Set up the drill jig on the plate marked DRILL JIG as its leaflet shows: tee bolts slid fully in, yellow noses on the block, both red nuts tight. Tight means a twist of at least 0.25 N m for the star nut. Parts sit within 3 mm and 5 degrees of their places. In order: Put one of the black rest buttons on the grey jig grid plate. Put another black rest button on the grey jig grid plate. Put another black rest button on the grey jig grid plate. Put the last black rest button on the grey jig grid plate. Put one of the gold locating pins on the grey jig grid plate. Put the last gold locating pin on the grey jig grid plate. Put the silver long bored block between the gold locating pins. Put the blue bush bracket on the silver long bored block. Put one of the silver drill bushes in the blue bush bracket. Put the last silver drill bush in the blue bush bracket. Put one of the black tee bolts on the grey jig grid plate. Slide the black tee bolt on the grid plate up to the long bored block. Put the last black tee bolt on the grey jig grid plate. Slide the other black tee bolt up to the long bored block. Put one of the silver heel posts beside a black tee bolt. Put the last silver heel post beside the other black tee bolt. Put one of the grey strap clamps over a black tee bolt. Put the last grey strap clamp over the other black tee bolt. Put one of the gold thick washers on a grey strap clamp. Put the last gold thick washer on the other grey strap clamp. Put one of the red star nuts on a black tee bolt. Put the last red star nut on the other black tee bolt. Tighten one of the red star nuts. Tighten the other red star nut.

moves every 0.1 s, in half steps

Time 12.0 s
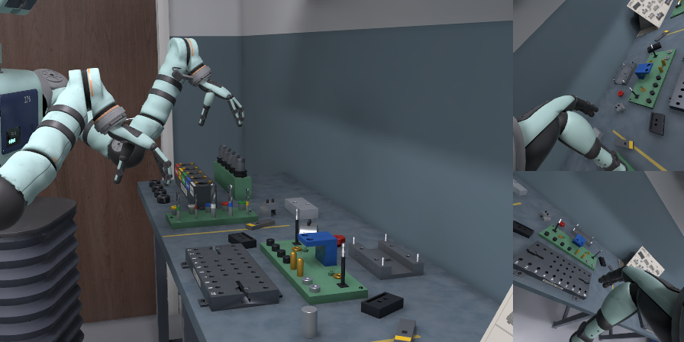C511 R443563544500600500600500491081t513490603i518589604m503590605e393560490 L477548645500600500400500509081t513510603i518411604m503410605e419562627

R496496502 L496498502
L507496501500514500500
L523496501500534500500
R499498503 L531498500500544500500
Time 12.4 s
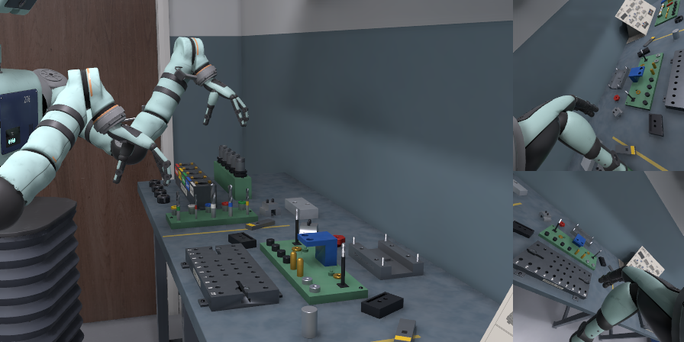C511 R443563543500600501600500491081t513490603i518589604m503590605e393560490 L480548645499600501403499526081t513510603i518411604m503410605e420560628

L530498500499542498500
L519496502499530498500
hold
L498496501
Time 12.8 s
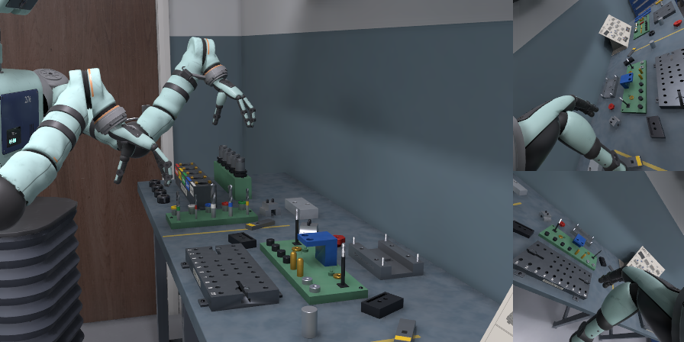C511 R444563544499600500600501491081t513490603i518589604m503590605e393560490 L484548645500600500410500543081t513510603i518411604m503410605e423556630

hold
hold
L497498504
R499496503
L496496505
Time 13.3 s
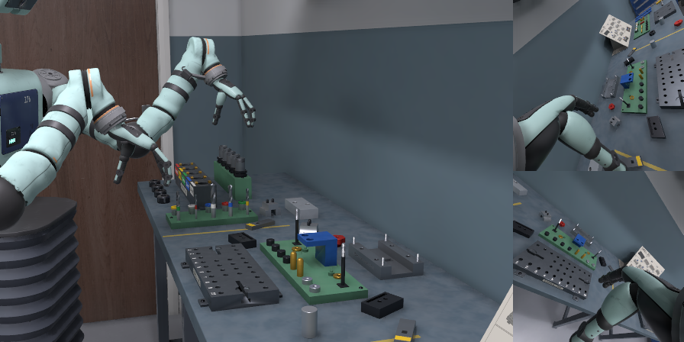C511 R444563544500600501600501491081t513490603i518589604m503590605e393560490 L484548645500600500409500542081t513510603i518411604m503410605e423556630

L494496505
hold
hold
hold
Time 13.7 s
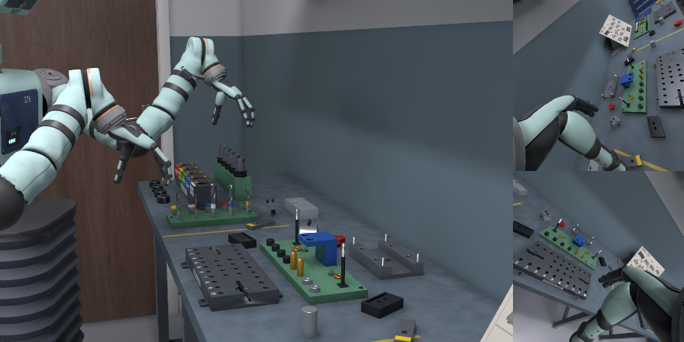C511 R443563544500600500600501491081t513490603i518589604m503590605e393560490 L484547645500600500409500542081t513510603i518411604m503410605e423556630

L499494503
L503484501498500496500
L507464496499498489500
L513440491499494480500
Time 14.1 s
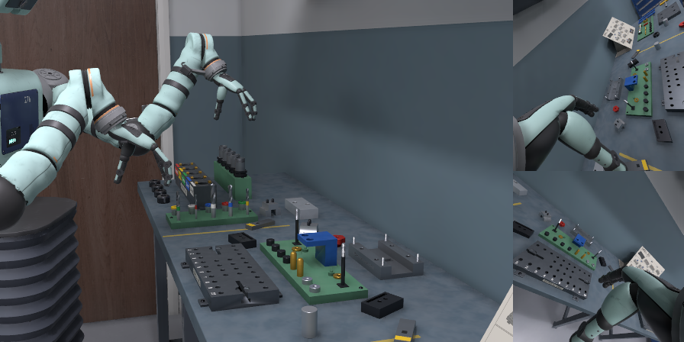C511 R444563544499600501600501491081t513490603i518589604m503590605e393560490 L486542644506600500409505541081t513510603i518411604m503410605e424555631

L517420485496494475500e519492537
L517404476496494471500e524488551
L513394464496496466500e526486559
L507394449496500462500e525482566
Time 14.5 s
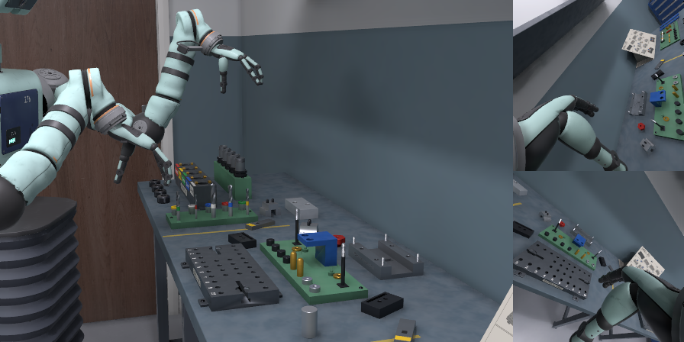C511 R444563544500600501600501491081t513490603i518589604m503590605e393560490 L491521637529596499411527537081t513510603i518411604m503410605e429551640

L502404434497504463500e524480573
L497424420497508468500e522476581
L494458411497512477500e518474587
L494496411499516485500e511472591
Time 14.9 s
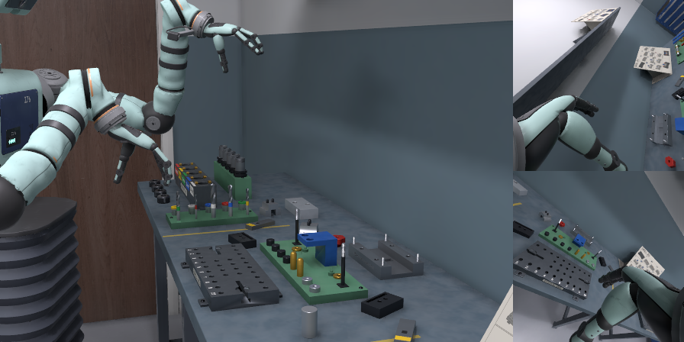C511 R443563544500600501600501491081t513490603i518589604m503590605e393560490 L491508618548588497421545542081t513510603i518411604m503410605e434545656

L497536420500516496500e505470592
L495566435502514504500e501462592
L489586452506514511500e495456586
L484598474507512519500e490448577
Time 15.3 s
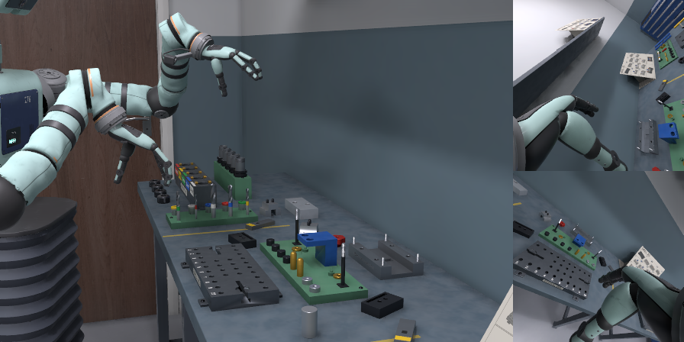C511 R444563544500600501600501491081t513490603i518589604m503590605e393560490 L490524605544590497424539551081t513510603i518411604m503410605e434536675

L485608501507506526500e486444573
L486616530504498529500e481448568
L490614555501490533500e477454564
L489606571500484534500e475460556
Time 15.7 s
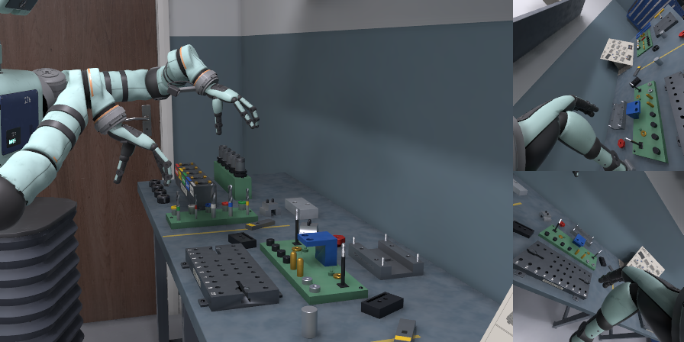C511 R443563544500600501600501491081t513490603i518589604m503590605e393560490 L487549613524597501415520549081t513510603i518411604m503410605e430525690

L489592578499480532500e471462553
L488576576497480529500e475470542
L488560567496480522500e477476534
L490544555496484518500e484482522
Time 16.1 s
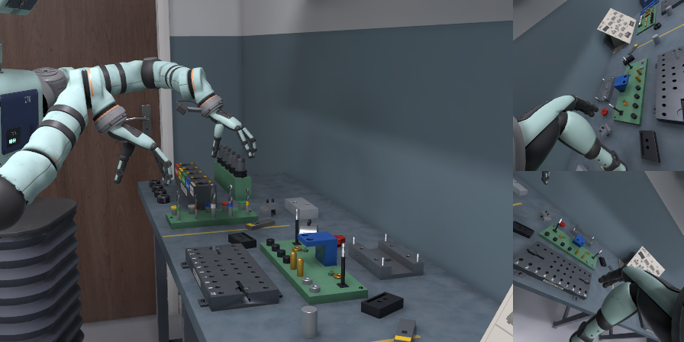C511 R444563544500600500600500491081t513490603i518589604m503590605e393560490 L485566629505600501406504534081t513510603i518411604m503410605e424518701

L493526538498488513500e489490514
L495512521e495496507
L497502506499498503500
hold
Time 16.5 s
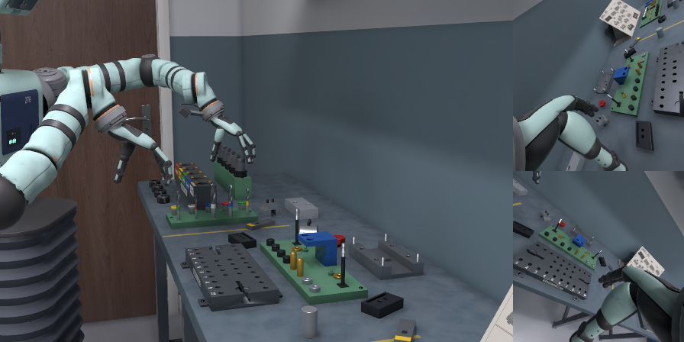C511 R444563544499600500600501491081t513490603i518589604m503590605e393560490 L484569632500600499405500530081t513510603i518411604m503410605e422516703

hold
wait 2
L497496499
L498494496
hold
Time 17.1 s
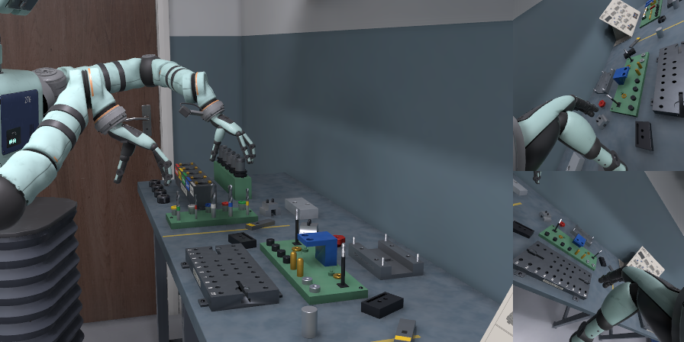C511 R444563544500600500600501491081t513490603i518589604m503590605e393560490 L484569632500600500405500531081t513510603i518411604m503410605e423516703

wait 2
Lm500502500
Li498500500m500517498
Li496500500m500540486
Li496500500m501547466
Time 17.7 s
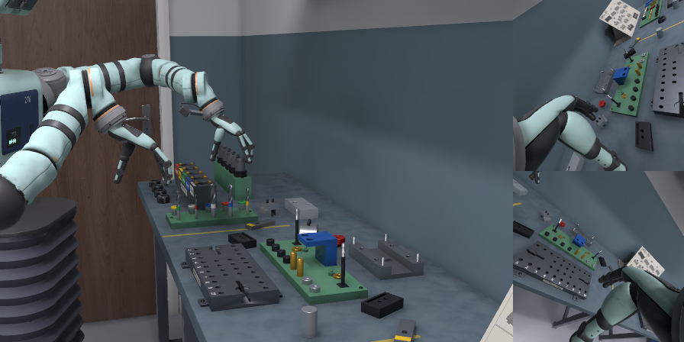C511 R444563544500600500600501491081t513490603i518589604m503590605e393560490 L484569632500600500405500531077t513510603i516411604m503430602e423516703

Li497500500m502534462
Lm502514472
hold
hold
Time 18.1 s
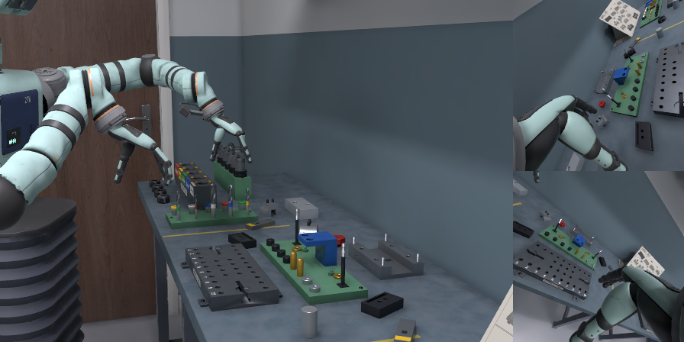C511 R444563544500600500600501491081t513490603i518589604m503590605e393560490 L484569632500600500405500531061t513510603i513411604m505463564e423516703

R496504484500498500500e483510493 L487486489t500499500i500501500m500500498
R494512467500494500500e463522485 L479476477502500499500t500494501i500506501
R492528450500488500500 L477474474t500489501i500511501
R494544436499484498500 L481478476t500485501i500515501
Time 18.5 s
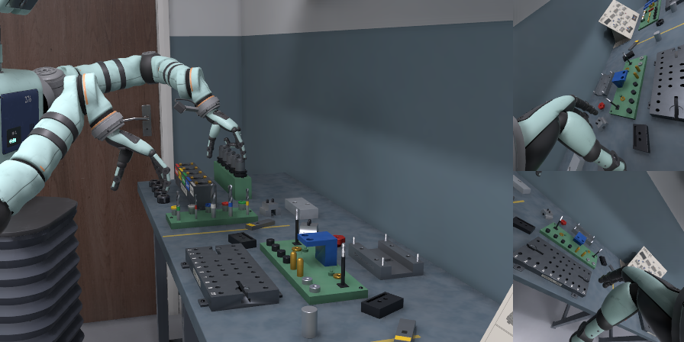C511 R443566537499600501600501496081t513490603i518589604m503590605e385566488 L481565628500600500405500531052t513505604i513418605m505463562e423513701

R493552429499482498500 L488486486500498500500t500487500i500514500
R494554427497480499500e429578528 Lt500488500i500513500
R494552431497480499500e439564530 Lt500487500i500512500
R493548438497484499500e449546524 Lt500494500i500504500
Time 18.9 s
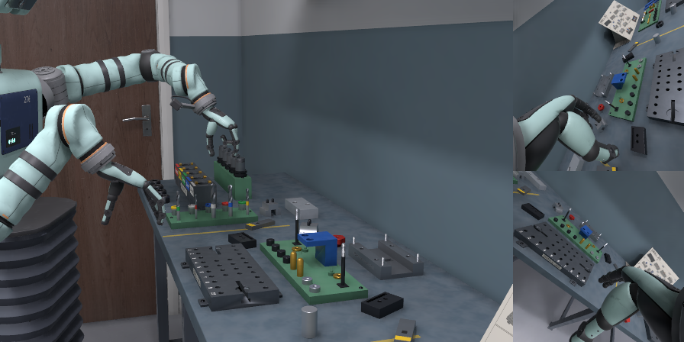C511 R442579521500600501599500511081t513490603i518589604m503590605e369583493 L479564626500600500404500530027t513489605i513435605m505463562e424513700

R494536454498490501500e466528518 Lt501485498i501513498m500500498
R496522471498492501500 Lt500499500i500503500m499500500
R497510486 Lt500501500i499500500m500500501
Lt500491498i500509498m500500499
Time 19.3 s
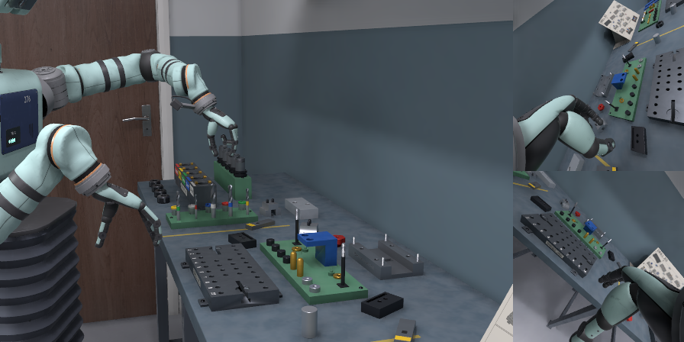C511 R441585513500600500598500517081t513490603i518589604m503590605e364587496 L480564626500600500405500530018t513482604i513441605m505463562e424513700

R498496501 Lt499500500i499499500m500500501
hold
Lm500500501
hold
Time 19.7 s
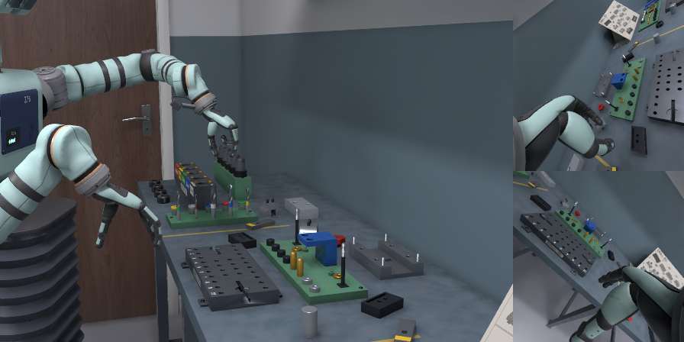C511 R441585513500600500599500517081t513490603i518589604m503590605e364587496 L480564626500600500405500530017t512481604i512441605m505464562e424513700

R496494502 Lt500501500
hold
hold
R499496503
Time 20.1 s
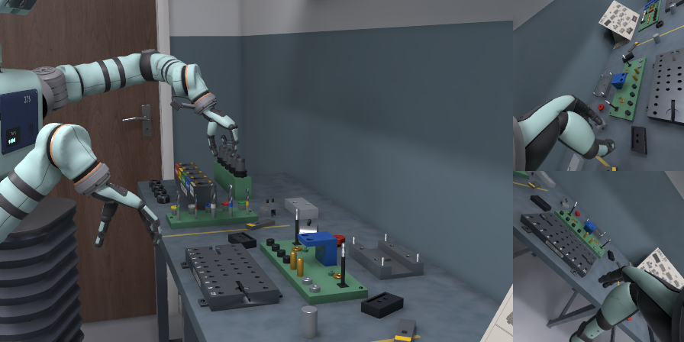C511 R441584513500600500599500517081t513490603i518589604m503590605e364587495 L480564626500600500405500530018t512482604i512440605m505463562e424513700

hold
hold
B503499501
B513495502
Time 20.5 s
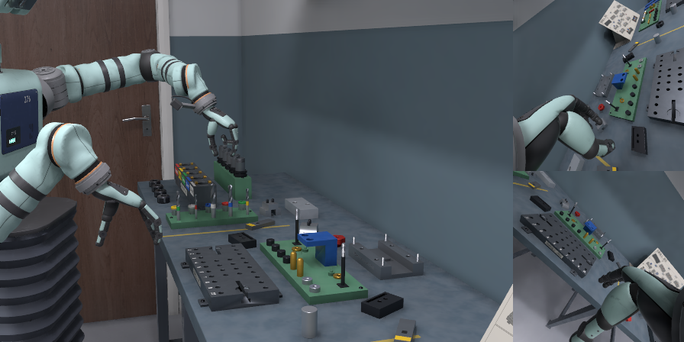C511 R442584514500600500598500517081t513490603i518589604m503590605e365587495 L480564626501600500404500530018t512482604i512440605m505463562e424513700

B526489504
B538483507
B547480508
B550479508
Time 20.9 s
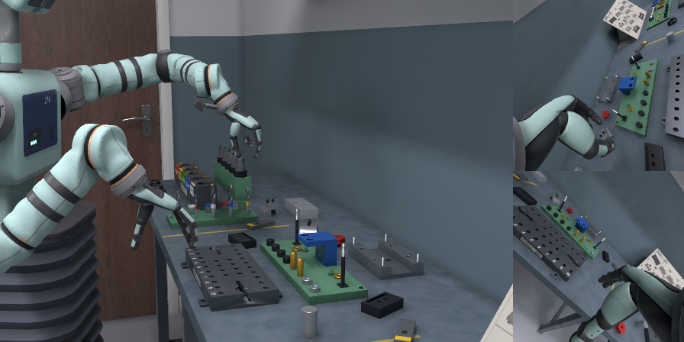C511 R461584506500600500598500519081t513490603i518589604m503590605e382587488 L497564620500600500404500528018t512482604i512440605m505463562e438513693

B547480508
B540483507
B529488505
B515494503
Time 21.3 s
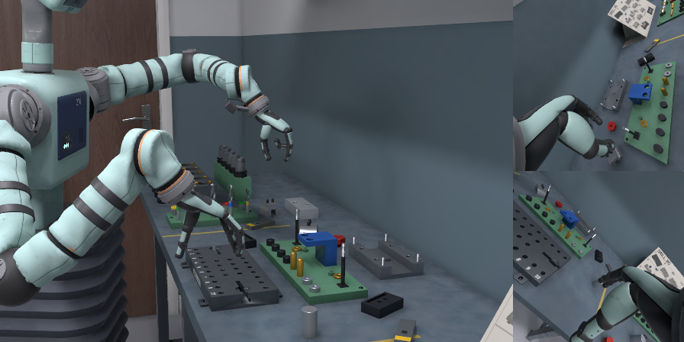C511 R479585500499600500598501521081t513490603i518589604m503590605e400587479 L513565614500600501403500526018t512482604i512440605m505463562e452512687

hold
hold
hold
hold
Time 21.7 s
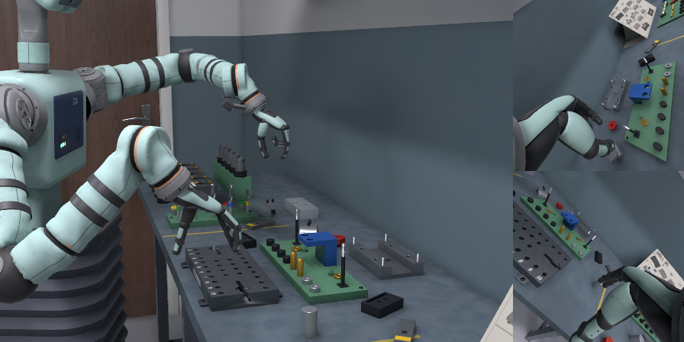C511 R477584501500600500598500521081t513490603i518589604m503590605e402587479 L511564615501600500403501526018t512482604i512440605m505463562e453512686

hold
hold
hold
hold
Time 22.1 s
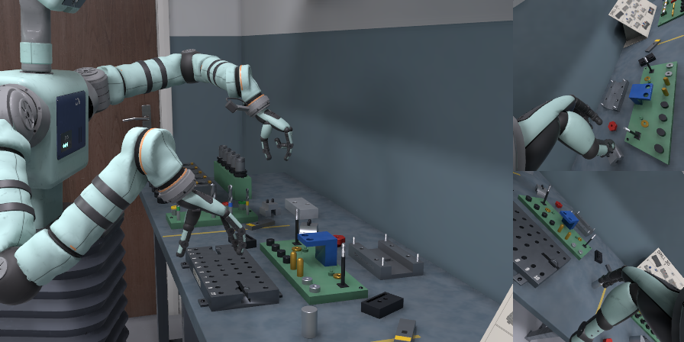C511 R479585500500600500598500521081t513490603i518589604m503590605e402587479 L512564615500600500403500526018t512482604i512440605m505463562e453513686

hold
L495522498
L495552494
L492576493
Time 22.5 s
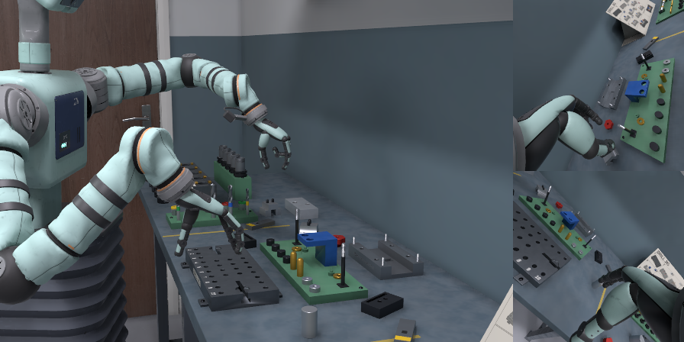C511 R478584501500600500598500521081t513490603i518589604m503590605e402587479 L511572614500600501403500526018t512482604i512440605m505463562e454516686

L488594490
L486602489
L486604489
L486602491
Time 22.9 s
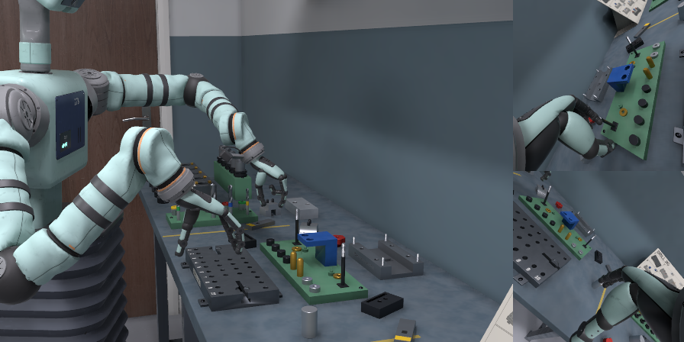C511 R478584501500600500598500521081t513490603i518589604m503590605e402587479 L509596611500600501403500526018t512482604i512440605m505463562e456529684

L486594491
L490574494e503544485
L495548498e500532491
L498522501e498518496
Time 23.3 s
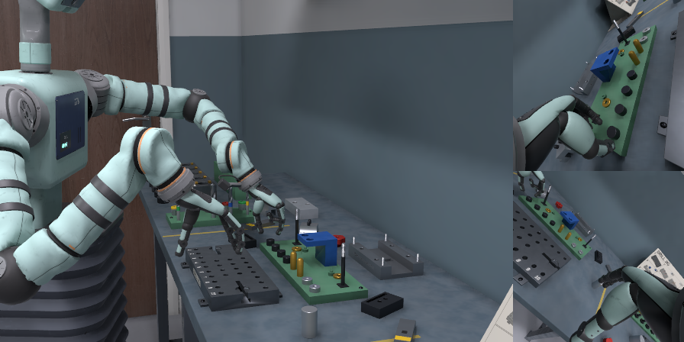C511 R478584501500600500598500521081t513490603i518589604m503590605e402587479 L508610610500600501403500526018t512482604i512440605m505463562e457540681

hold
hold
hold
L498508501498498501500
L497518499
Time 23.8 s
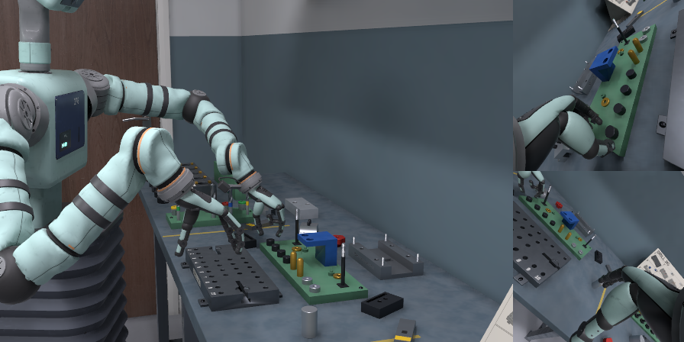C511 R478584501500600500598500521081t513490603i518589604m503590605e402587479 L508612610500600500403500525018t512482604i512440605m505463562e457541681

L497518499
L498514501
hold
hold
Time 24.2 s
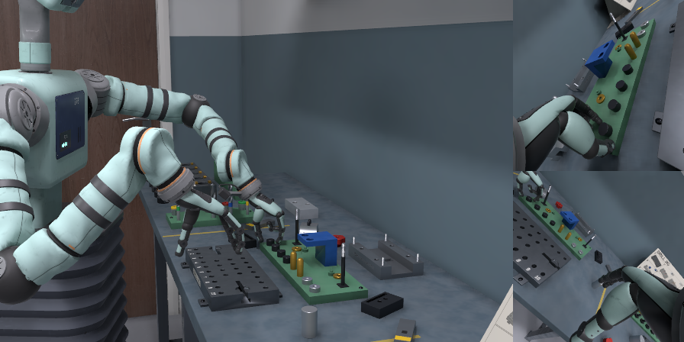C511 R478584501500600500598500521081t513490603i518589604m503590605e402587479 L508615610500600500403500525018t512482604i512440605m505463562e457544680

hold
Lt500495500i500504500
hold
Li500504500
Lt500496500i500504500
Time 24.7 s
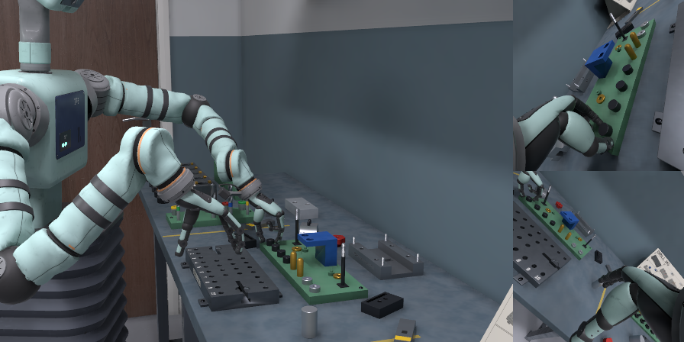C511 R478584501500600500598500521081t513490603i518589604m503590605e402587479 L508615610500600500403500525012t512478604i512443605m505464562e457544680

Li500504500
Lt500497500i500502500
Lt500497500i500499500
Lt500496500
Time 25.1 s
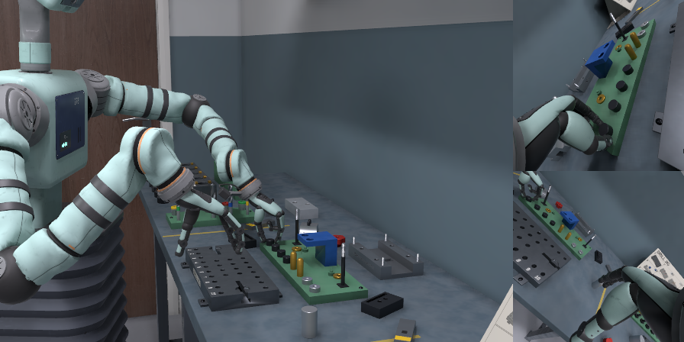C511 R478584501500600500598500521081t513490603i518589604m503590605e402587479 L508615610500600500403500525008t513475604i512444605m505464562e457544680

Lt501500500i500503500
Lt500497499i501508498m500500499
L498496501t501493498i502512497m500500497
L497486499i502510497
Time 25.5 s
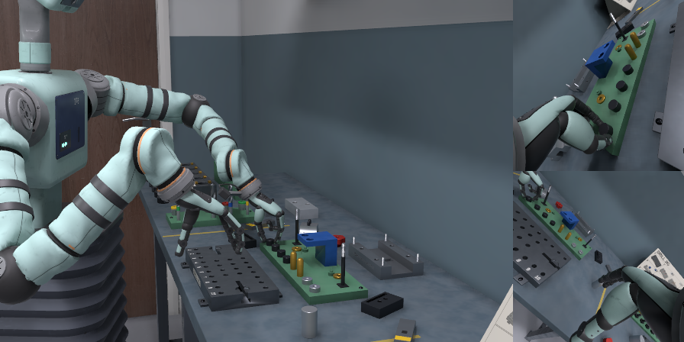C511 R478584501500600500598500521081t513490603i518589604m503590605e402587479 L508615610500600500403500525007t513474604i513446605m505464561e457543680

L497474499t501491498m500500497
L496464500m500500497
L492458493t501491497
L478458471i501509497m500500497
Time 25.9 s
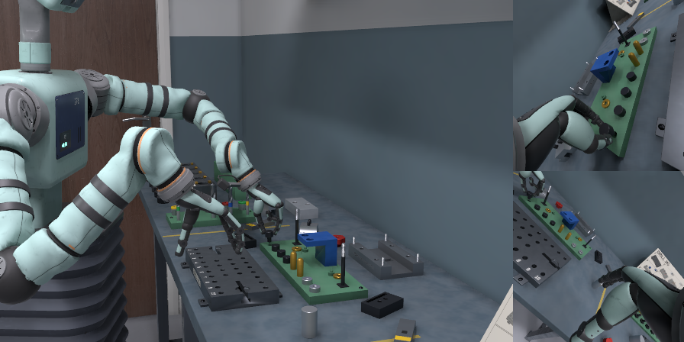C511 R478584501500600500598500521081t513490603i518589604m503590605e402587479 L507608609500600499403500525006t513474604i513447605m505463557e457540681

L462464448t501490497
L451472431m500500497e523492457
L444484423i501510497e525500444
L442488419e524506438
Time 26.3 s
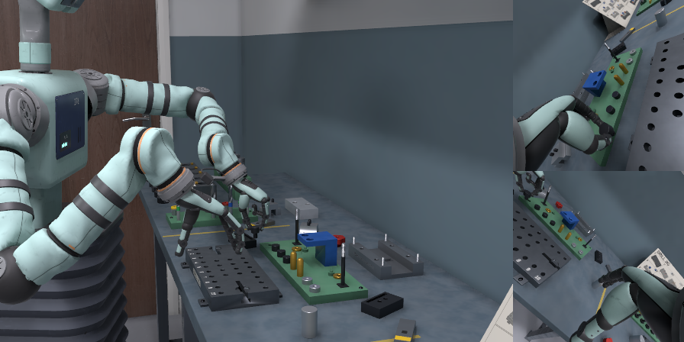C511 R478584501500600500598500521081t513490603i518589604m503590605e402587479 L497603595500600500403500525006t513474604i513447605m505463554e461538672

L442490422m500499499
L444498427500502500500
L452508437
L470520459
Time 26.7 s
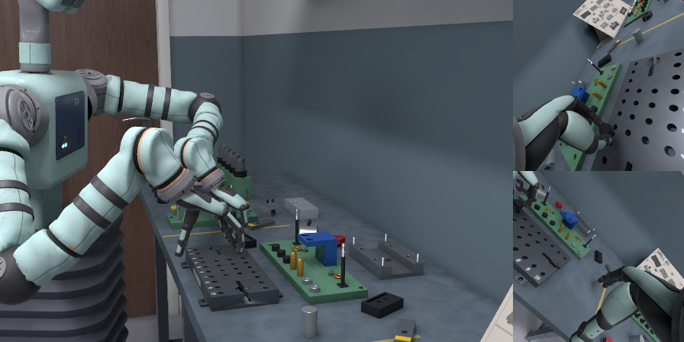C511 R478584500500600500598500521081t513490603i518589604m503590605e402587479 L485603579500600500403500526007t513474604i513447605m505462553e465541658

L485526483
L495518498
hold
hold
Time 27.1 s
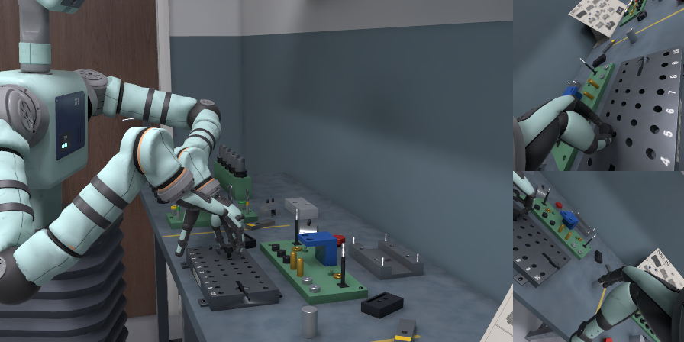C511 R478584501500600500598500521081t513490603i518589604m503590605e402587479 L484607576500600500403500526007t513474604i513447605m505462553e465545655

hold
L499498503496500502500
L502498504491500505500
hold
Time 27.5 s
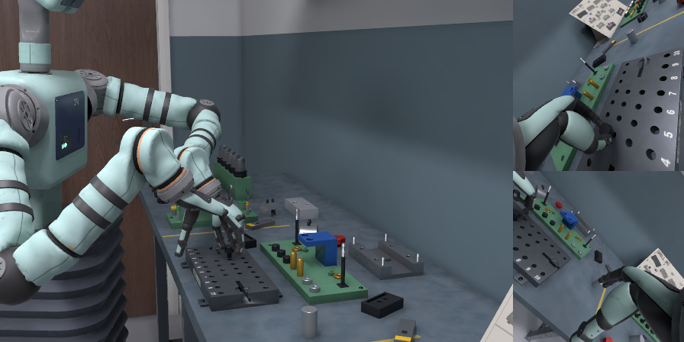C511 R478584500500600500598500521081t513490603i518589604m503590605e402587479 L484607576498600497403499526007t513474604i513447605m505462553e464545657

hold
hold
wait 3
L497498504
hold
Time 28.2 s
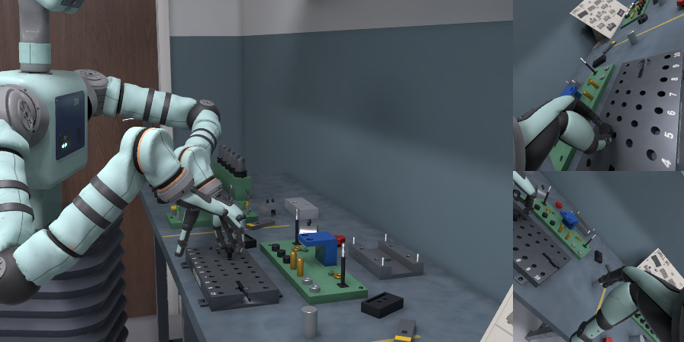C511 R478584500500600500598500521081t513490603i518589604m503590605e402587479 L484608576498600496403499526007t513474604i513447605m505462553e464545657

L499498503
hold
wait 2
L496502502
L498506501499500503500
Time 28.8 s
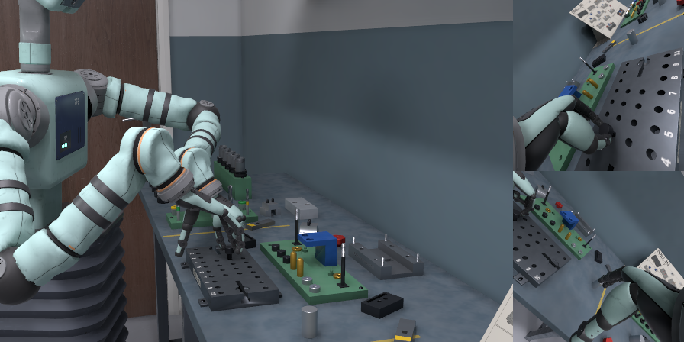C511 R478584500500600500598500521081t513490603i518589604m503590605e402587479 L484609576497600496403498526007t513474604i513447605m505462553e464546657

L499506503
L499506503
L499508503
L496508502
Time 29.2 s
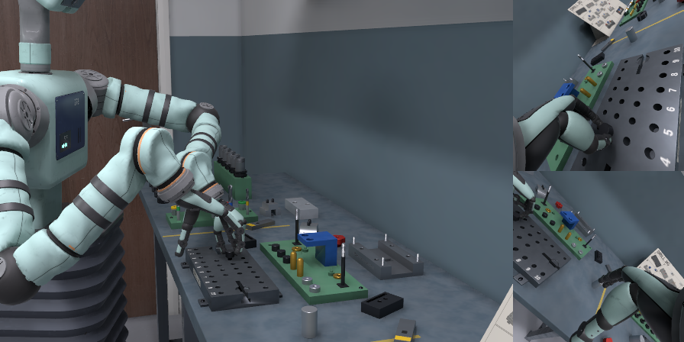C511 R478584500500600500598500521081t513490603i518589604m503590605e402587479 L484611576496600496403498526007t513474604i513447605m505462553e464547657

L496506502
L499506503
hold
hold
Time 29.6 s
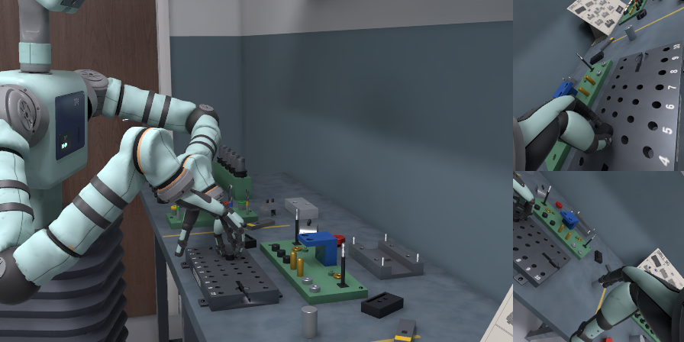C511 R478584500500600500598500521081t513490603i518589604m503590605e402587479 L484612577496600496403498526007t513474604i513447605m505462553e463548657

L498498501499498498500t501492498i501507499
Lt500497499i500502499
L496498502500500500500t500501500i500499500
Lt500502500
Lt500502500i500499500
L499498503t500503500i500498500
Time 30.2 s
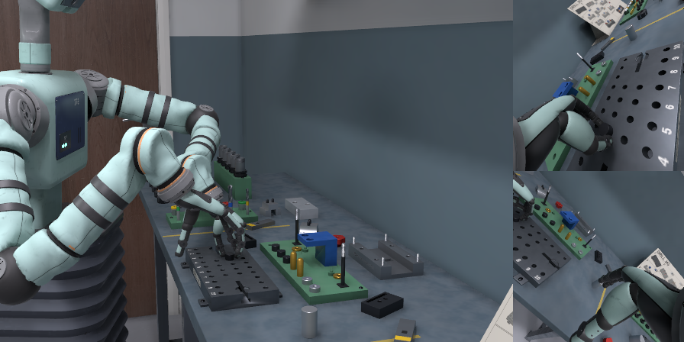C511 R478584500500600500598500521081t513490603i518589604m503590605e402587479 L484612576497600496403498525010t513476604i513445605m505462553e463549657

Lt500503500i500497500
Lt500504500m500500502
R498494501 Li500498500m500501505
R498480501 Lm500500505
